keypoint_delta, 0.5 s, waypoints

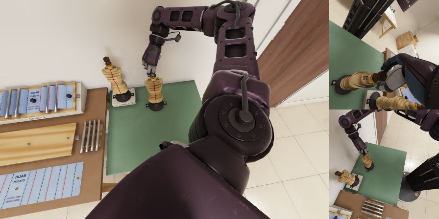R -54 441 448, -17 98 5, -28 0 -96, 34, tips 13 16 104, 20 62 105, 6 63 105, -8 34 56, -18 33 50. Base. Head -49 61. Camera 735, 0 87 49, 100 0 0

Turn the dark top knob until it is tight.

R499500499502501485506501518t500512498i500491499m499492499r500500499l500500500 B500500500 E501500
